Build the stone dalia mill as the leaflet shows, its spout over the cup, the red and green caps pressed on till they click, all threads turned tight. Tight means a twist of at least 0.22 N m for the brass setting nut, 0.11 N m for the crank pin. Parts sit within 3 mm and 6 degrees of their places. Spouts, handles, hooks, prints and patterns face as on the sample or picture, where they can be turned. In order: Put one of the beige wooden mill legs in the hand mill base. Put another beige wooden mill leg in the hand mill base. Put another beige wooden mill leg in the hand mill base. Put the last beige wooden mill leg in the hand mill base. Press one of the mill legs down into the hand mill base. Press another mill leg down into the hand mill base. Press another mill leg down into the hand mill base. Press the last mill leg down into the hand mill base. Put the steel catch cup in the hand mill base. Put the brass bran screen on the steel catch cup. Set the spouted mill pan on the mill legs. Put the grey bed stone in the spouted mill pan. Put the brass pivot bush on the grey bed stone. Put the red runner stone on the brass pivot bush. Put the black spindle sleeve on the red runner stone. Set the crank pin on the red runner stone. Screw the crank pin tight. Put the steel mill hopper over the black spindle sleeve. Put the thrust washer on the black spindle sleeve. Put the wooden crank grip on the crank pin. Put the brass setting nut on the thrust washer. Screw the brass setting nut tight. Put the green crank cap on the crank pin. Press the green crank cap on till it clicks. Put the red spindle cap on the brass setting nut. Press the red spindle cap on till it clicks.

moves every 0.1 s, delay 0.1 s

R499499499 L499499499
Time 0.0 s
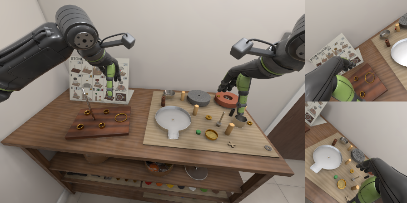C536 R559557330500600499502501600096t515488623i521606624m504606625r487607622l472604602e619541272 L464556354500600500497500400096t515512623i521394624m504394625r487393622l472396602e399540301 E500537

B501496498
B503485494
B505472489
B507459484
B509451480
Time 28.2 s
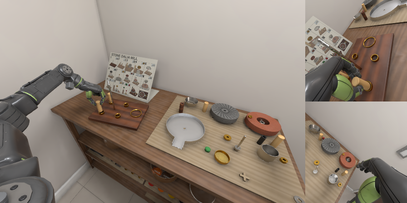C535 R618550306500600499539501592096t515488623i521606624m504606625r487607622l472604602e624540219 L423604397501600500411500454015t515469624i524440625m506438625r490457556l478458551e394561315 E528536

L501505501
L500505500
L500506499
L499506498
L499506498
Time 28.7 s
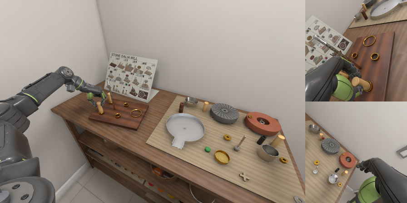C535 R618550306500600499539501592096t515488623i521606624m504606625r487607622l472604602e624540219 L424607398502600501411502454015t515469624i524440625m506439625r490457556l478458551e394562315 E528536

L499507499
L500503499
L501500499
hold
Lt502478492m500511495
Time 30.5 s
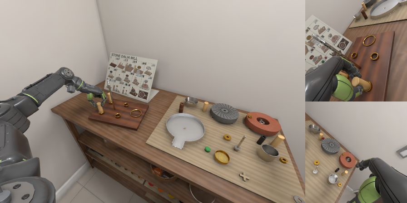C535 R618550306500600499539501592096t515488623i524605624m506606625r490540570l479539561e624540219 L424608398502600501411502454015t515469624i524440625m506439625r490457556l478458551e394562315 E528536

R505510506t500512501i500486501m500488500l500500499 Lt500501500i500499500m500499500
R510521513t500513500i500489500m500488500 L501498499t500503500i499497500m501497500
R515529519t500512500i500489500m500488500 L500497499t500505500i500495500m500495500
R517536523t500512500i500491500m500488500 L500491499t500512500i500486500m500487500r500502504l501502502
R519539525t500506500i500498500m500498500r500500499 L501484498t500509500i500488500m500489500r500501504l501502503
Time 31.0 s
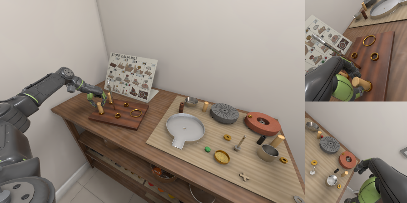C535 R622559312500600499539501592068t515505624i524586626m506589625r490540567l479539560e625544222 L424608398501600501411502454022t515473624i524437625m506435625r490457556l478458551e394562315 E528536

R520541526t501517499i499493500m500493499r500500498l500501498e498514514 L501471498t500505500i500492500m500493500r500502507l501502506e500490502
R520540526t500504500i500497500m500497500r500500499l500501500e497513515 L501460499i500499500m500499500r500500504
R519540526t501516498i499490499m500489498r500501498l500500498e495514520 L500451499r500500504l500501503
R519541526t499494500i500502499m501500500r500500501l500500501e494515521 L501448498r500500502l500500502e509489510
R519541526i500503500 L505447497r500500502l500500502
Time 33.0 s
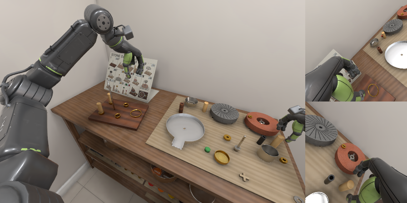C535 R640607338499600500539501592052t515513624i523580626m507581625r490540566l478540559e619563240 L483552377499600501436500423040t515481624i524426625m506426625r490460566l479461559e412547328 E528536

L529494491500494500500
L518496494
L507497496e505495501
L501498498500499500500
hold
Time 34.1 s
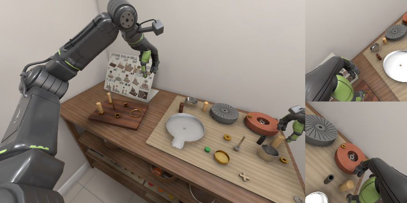C535 R641607338499600500539501592052t515513624i523580626m507581625r490540566l478540559e619562240 L497549373499600501443500418040t515481624i524426625m506426625r490460566l479461559e422542332 E528536

R500499499
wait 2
R498506500t500513500i500488500m500489500
R497513500
R498516499501500500500t500512500i500488500m500488500
R499514499t500510500i500488500m500488500
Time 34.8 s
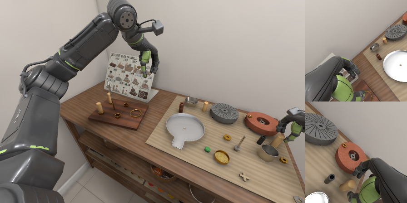C535 R640611338499600500539501592031t515524624i523570626m507571625r490540566l478540559e619565240 L497549373499600501443500418040t515481624i524426625m506426625r490460566l479461559e422542332 E528536

R500509499t500508500i500494500
R500504499t500502500i500494499m500495500
Rt501504499i500496499m499498499
Rt502518493i499489496m499492496r500501498l501500498
Rt504531487i497484494m499487493r500500497
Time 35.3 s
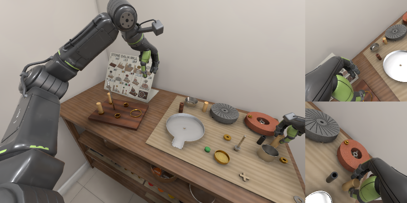C535 R640614338499600501539500592018t515529624i524562625m506563625r490540566l478540559e619566240 L497549373499600501443500418040t515481624i524426625m506426625r490460566l479461559e422542332 E528536

Rt504534485i497483493m499485493l501500497
Rt503530488i497484494r500500497
Rt502523492i498487496m500489496r500500497l500500498
R499498499t502521492r500500497l500500498
R499493499t502520493i498488496m500490496r500500497l500500498
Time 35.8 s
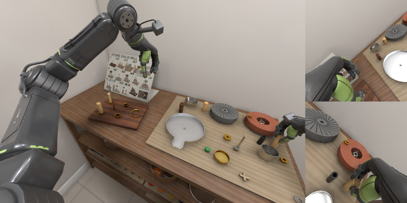C535 R640614338499600501539500592015t515532624i524561625m506562625r490540561l479540556e619566240 L497549373499600501443500418040t515481624i524426625m506426625r490460566l479461559e422542332 E528536

R499485499t502518494i498489496m500490496r500500497l500501498
R496471500t502516495i498490497m500491497l500501498
R490462500t502515495i498491497m500492497r500501498l500501498e501480503 L499499499
R477461503i498492497l500501498e499481505
R464468505t502514496m499493497r500501498e497487508
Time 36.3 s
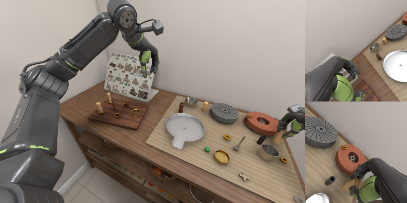C535 R637601338499600501539500592015t515531624i525561625m506562625r490540558l478541552e619558240 L497549373499600501443500418040t515481624i524426625m506426625r490460566l479461559e422542332 E528536

R454476508t502516495i497491497m500492496r499501499e496489509
R450487507t502520493i497489496m500490495r499501499
R448492507t503525491i497487496m500488495r499502499
R447498506t503527489i498485495m499488495
R448504504t503528489
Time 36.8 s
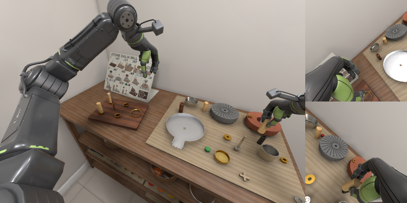C535 R612593343499600500539500592015t515531624i524561625m506562625r490542556l478541551e616556246 L497549373499600501443500418040t515481624i524426625m506426625r490460566l479461559e422542332 E528536

R449508502t503527489m499487494e490502516
R452511501t503525490m500488494e490500516
R458510501t503523491i496488495m500488495
R470508500t502521492m500489495
R481505500t502520493i497489496m500490496
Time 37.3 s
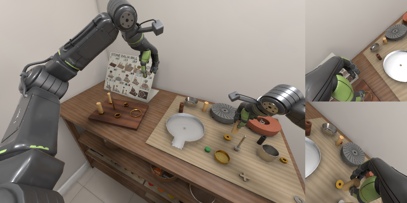C535 R587598345499600500539500592015t515531624i524560625m506562625r490543556l478541551e612557253 L497549373499600501443500418040t515481624i524426625m506426625r490460566l479461559e422542332 E528536

R492501499
hold
hold
R501499499
hold
B503506507
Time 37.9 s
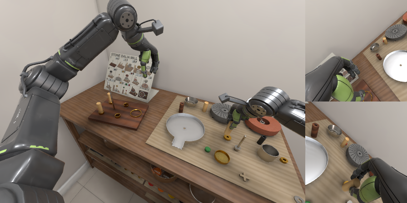C535 R584599345499600500539500592015t515531624i524561625m506562625r490543556l478541551e611558254 L497549373499600501443500418040t515481624i524426625m506426625r490460566l479461559e422542332 E528536

B509516520
B515527536
B520537549
B525546559
R498499500500500499500 B528552567
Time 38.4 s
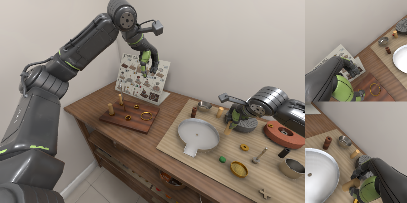C535 R583599346499600500538500592015t515531624i524561625m506562625r490543556l478541551e607558261 L496549374499600501443500418040t515481624i524426625m506426625r490460566l479461559e417542334 E528536

R499498498 B529556572
B529557574
B528556573
B526552568
B524547560
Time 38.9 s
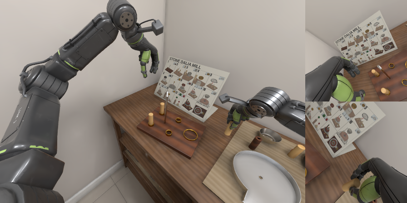C536 R584599345499600500538500592015t515531624i524561625m506562625r490543556l478541551e611557253 L497549372499600501443500418040t515481624i524426625m506426625r490460566l479461559e422542331 E528536

B521539551
B516529538
B510518524
B504507510
hold
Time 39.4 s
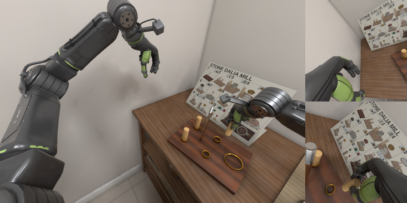C536 R585599344500600500538500592015t515531624i524561625m506562625r490543556l478541551e613557251 L497549372500600500443500418040t515481624i524426625m506426625r490460566l479461559e423542331 E528536

hold
hold
hold
hold
hold
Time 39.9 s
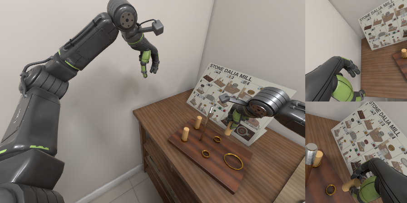C535 R584599345499600500538500592015t515531624i524561625m506562625r490543556l478541551e611558254 L497549373499600501443500418040t515481624i524426625m506426625r490460566l479461559e422542332 E528536

hold
hold
hold
R493498497
R486498496500501500500
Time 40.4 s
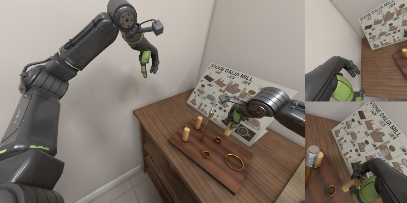C535 R584599345499600500538500592015t515531624i524561625m506562625r490543556l478541551e611558254 L497549373499600501443500418040t515481624i524426625m506426625r490460566l479461559e422542332 E528536

R482503495
R482510495500501500500
R488514496
R496514498
R500508499
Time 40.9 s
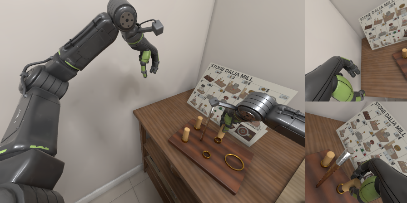C535 R576603343499600500540500592015t515531624i524561625m506562625r490543556l478541551e609560256 L497549373500600501443500418040t515481624i524426625m506426625r490460566l479461559e422542332 E528536

hold
hold
hold
R500502498501500500500
R500505498502500500500
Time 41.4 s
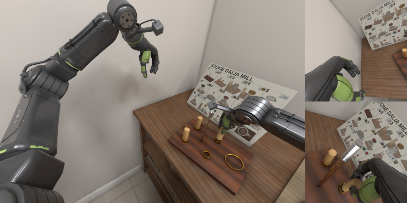C535 R576605343499600500540500592015t515531624i524561625m506562625r490543556l478541551e609561256 L497549373500600501443500418040t515481624i524426625m506426625r490460566l479461559e422542332 E528536

R501506498
R501505498
R500506498
R500506498
R500508497t503521492i497488495m500489495
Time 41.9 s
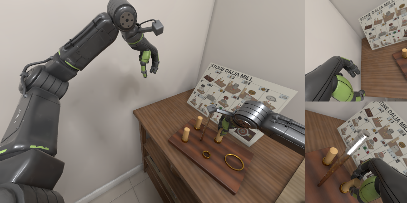C535 R576608343499600502540498592015t515531624i524561625m506562625r490543556l478541551e610563255 L497549373500600501443500418040t515481624i524426625m506426625r490460566l479461559e422542332 E528536

hold
R501504498t503523492i497487495
R501502499t504527490i498486495m499487494
R501501499t504530488i497484494m499486494
hold
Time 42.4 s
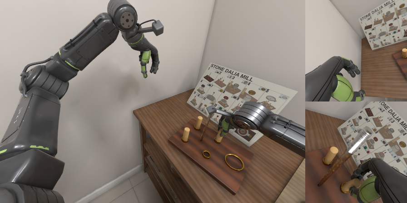C535 R576609343499600502540498592015t515531624i524560625m507562625r490543556l478541551e610563255 L497549373499600501443500418040t515481624i524426625m506426625r490460566l479461559e422542332 E528536

Rt504529488
Rt504528489i498485495
Rt503521493i498489496m499490496
Rt501507498i499496499m500496499
R500500499t500499500i499501500m500501500
Rt500497500i500503500m501503500
R501498498t500495500i500505500m500505500
R501492498t501484500i500519500m500517500r500500503l500499502
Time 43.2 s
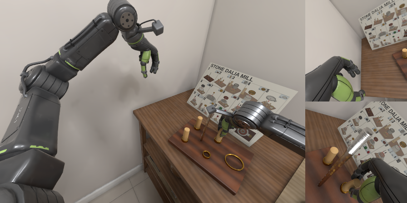C535 R575609343499600502540499592020t514528624i523563625m507564625r490543556l478541551e610563255 L497549373499600501443500418040t515481624i524426625m506426625r490460566l479461559e422542332 E528536

R502485498t501484500i500519499m500517500r500499504l501498505
R508479492500503500500t501489500i500513499m500512500r500498507l500499504e505486495
R518477485500506500500i500504500m500503500
R531483477500509500500r500500503l500500502
R540493471500511501500r500500502
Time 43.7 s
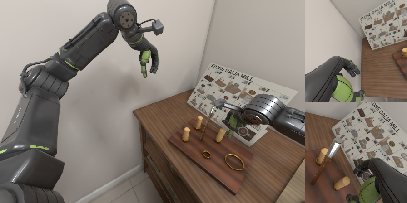C535 R583600338500600502547499588053t515513624i523581625m507580625r490541563l478540556e614558250 L497549373500600501443500418040t515481624i524426625m506426625r490460566l479461559e422542332 E528536

R543498468500512501500i500499500r500500502
R543499468500512500500l501500502
R543499469500513500500r500500502e515496468
R543499469499513500500r500499501
R543498468499512500500l500500501
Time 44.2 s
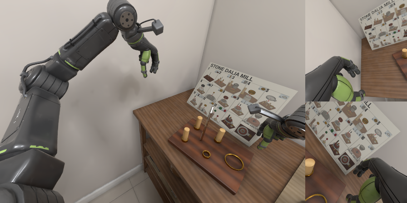C535 R603599323499600502564499577052t515513624i523580625m507580625r490541566l479540558e621558235 L497549373499600501443500418040t515481624i524426625m506426625r490460566l479461559e422542332 E528536

R543498468500513500500l500499501
R543499468500513500500
R543499469499512500500
R543498468499512500500
R543498468500513500500e503496472
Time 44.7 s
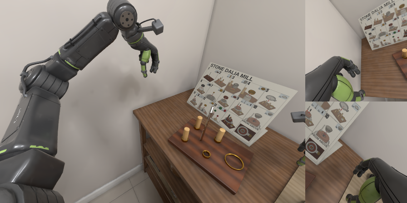C535 R629599304499600501582500558052t515513624i523580625m507580625r490540566l478539560e626558214 L497549373499600501443500418040t515481624i524426625m506426625r490460566l479461559e422542333 E528536

R542498468500513500500
R542498469500513500500
R542499469500513500500
R543499469499512500500
R542498468499512500500
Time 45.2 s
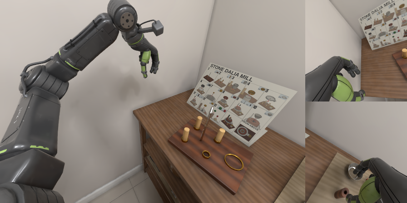C535 R649599289499600501592500539052t515513624i523580625m507580625r490540566l478539560e626558202 L497549373499600501443500418040t515481624i524426625m506426625r490460566l479461559e422542333 E528536

R542498468500513500500
R542498469500513499500
R540500470500512499500
R532507475500510500500
R523514482500507500500e500500495
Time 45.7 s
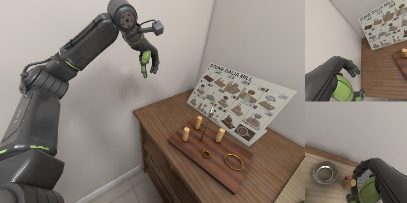C535 R673600271499600501599501515052t515513624i523580625m507580625r490540566l478539560e625558193 L497549373499600501443500418040t515481624i524426625m506426625r490460566l479461559e422542333 E528536

R512515491500504499500e500500499
R504512497
R499507499
R498502499
R498499500
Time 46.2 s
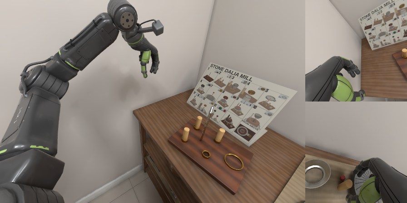C535 R677606269500600501599500512052t515513624i523580625m507580625r490540566l478539560e625558192 L497549373499600501443500418040t515481624i524426625m506426625r490460566l479461559e422542333 E528536

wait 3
R498498500
hold
R498498500
hold
hold
R500506502499500500500t500506500i500494500m500494500
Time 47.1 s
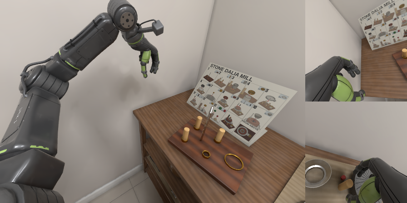C535 R676606269500600501599500512052t515513624i523580625m507580625r490540566l478539560e625558193 L497549373499600501443500418040t515481624i524426625m506426625r490460566l479461559e422542333 E528536

R501513504t500512500i500488500m500488500
R501517503t500512500i500488500m500488500
R500515500t500510500i500488500m500488500
R499509499500500500500t500509500i500492500m500490500
R499504499t500509500m500495500
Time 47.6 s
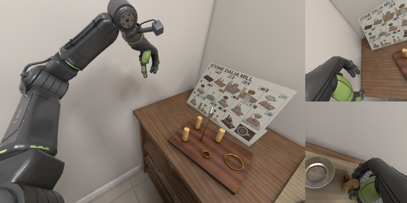C535 R677613270499600500599501512025t515526624i523566626m507566625r490540566l478539560e625560194 L497549373499600501443500418040t515481624i524426625m506426625r490460566l479461559e422542333 E528536

Rt500499500i500499500m500499500
Rt501510497i499493498m499494497r500501499l501500499
Rt502523491i498486495m499487494r500500497l501500497
Rt503533486i498482493m499484492
Rr500500497
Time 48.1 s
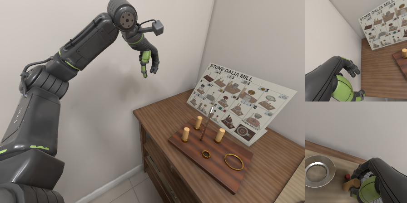C535 R677614270499600500599501512015t516531623i524561625m506561624r490540564l479539557e625560195 L497549373499600501443500418040t515481624i524426625m506426625r490460566l479461559e422542333 E528536

Rt503532486i497482493m499483492r500500497l501501497
R498497499
R499492499t504531487i496484494r500500497
R498485500t503529488m500484493r500501497l500500498
R490477501500499500500t503527489i497485495m500485494l500500498
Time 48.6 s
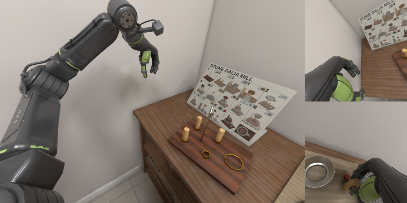C535 R677611270499600500599501512014t515531624i524560625m505561625r490540560l479540554e625560194 L497549373499600501443500418040t515481624i524426625m506426625r490460566l479461559e422542333 E528536

R479473501500497500500t503525490i497487495m500486494r500501497l500500498
R465478503500495500500t502523492i498488496m500487495l500501498
R453489505500493500500t502520493i498489496m500489495r500501498
R447494507500492500500t502519494
R447495508500492500500t501517495i498491497m499490496r500502499l500501499
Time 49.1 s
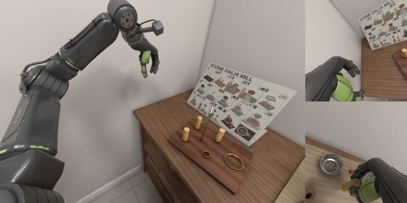C535 R657603273500600500598500522015t515530624i524560625m506561625r490541556l478541551e624558190 L497549373499600501443500418040t515481624i524426625m506426625r490460566l479461559e422542333 E528536

R448495510499492501500t501516495m499491496e502497505
R449496514499492501500t501517495l500501500e503496511
R450495518500492501500t502518494m500491496r499501500
R451496521500492501500t502521493i498489496m500489495
R451497524500492500500t502523492
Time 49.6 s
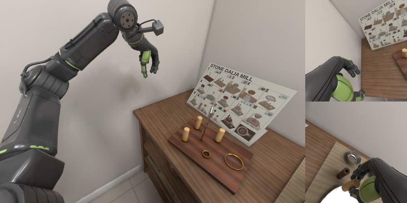C535 R631601281499600500593501536015t516530624i524560625m506561625r490543556l478542551e626557198 L497549373499600501443500418040t515481624i524426625m506426625r490460566l479461559e422542333 E528536

R453497525500493500500i498488496m500488495
R454497526500493500500t502523491
R454497526500492501500e497498542
R454497526500492501500e495497542 L499499499
R454496526500492500500t502521493e493498543
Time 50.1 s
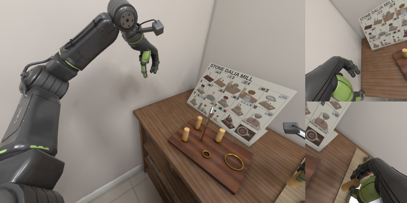C535 R606600296499600499587501549015t516530623i525560625m507561625r490543556l478542551e626558219 L497549373499600501443500418040t515481624i524426625m506426625r490460566l479461559e422542333 E528536

R454497526500492500500e489499545
R454497526500492500500e485499546
R454497525500492501500t502519494i497490496m499490495e483498544
R454497525501492501500t502518494
R454497525501492500500i497491497m499491496
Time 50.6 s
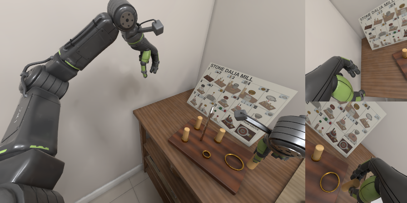C535 R584599309499600499580502560015t515530624i524560625m506560625r490543556l478542551e620557238 L497549373499600501443500418040t515481624i524426625m506426625r490460566l479461559e422542332 E528536

R454496526500492500500t502519494i498491497e474491540 Le500500500
R455496526500492500500t502522492i498489496m500490495e473484537
R457498524501493500500t502523492m500489495e471488534
R464506519501494500500
R474514513500495501500
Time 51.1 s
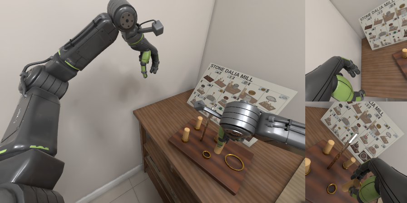C535 R559599324500600499570501571015t516530624i524560625m506560625r490543556l478542551e605553262 L497550373500600501443500418040t515481624i524426625m506426625r490460566l479461559e422542332 E528536

R487516507
R497514501
R500507499501500500500
hold
R500499499
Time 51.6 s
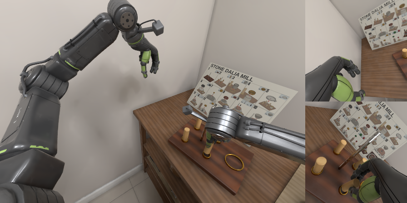C535 R555605326499600499568501573015t516530624i524560625m506560625r490543556l478542551e602556264 L497549373499600501443500418040t515481624i524426625m506426625r490460566l479461559e422542332 E528536

hold
hold
R501499498
R501500497t501522492
R501503495501500499500
R502505494502500498500
